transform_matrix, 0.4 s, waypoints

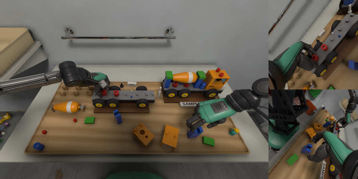R 321 -255 847, -1 -1 -100, -8 100 -1, 54, tips 15 12 124, 24 81 125, 6 81 126, -10 40 66, -21 39 59. L 499 150 839, -2 1 -100, -94 34 2, 32, tips 15 -23 125, 24 -70 125, 6 -71 125, -10 -40 66, -21 -39 60. Base. Head 0 43. Camera 136 1 1291, 64 0 -77, 0 -100 0
right matrix: -0.997 -0.082 -0.007 0.321 -0.082 0.997 -0.011 -0.255 0.008 -0.010 -1.000 0.847; gripper: 0.054; thumb: 0.015 0.012 0.124; index: 0.024 0.081 0.125; middle: 0.006 0.081 0.126; ring: -0.010 0.040 0.066; little: -0.021 0.039 0.059
left matrix: -0.342 -0.940 -0.018 0.499 -0.940 0.342 0.007 0.150 0.000 0.019 -1.000 0.839; gripper: 0.032; thumb: 0.015 -0.023 0.125; index: 0.024 -0.070 0.125; middle: 0.006 -0.071 0.125; ring: -0.010 -0.040 0.066; little: -0.021 -0.039 0.060
base: 0.000 0.000 0.000
head: 0.001 0.751

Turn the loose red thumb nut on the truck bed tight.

right matrix: -0.997 -0.082 -0.007 0.321 -0.082 0.997 -0.010 -0.256 0.008 -0.010 -1.000 0.847; middle: 0.006 0.081 0.125; ring: -0.010 0.040 0.065
left matrix: 0.513 -0.858 -0.004 0.501 -0.858 -0.513 0.003 0.150 -0.005 0.002 -1.000 0.838; gripper: 0.031; thumb: 0.015 -0.025 0.125; index: 0.024 -0.069 0.125; little: -0.022 -0.039 0.059
head: 0.002 0.751
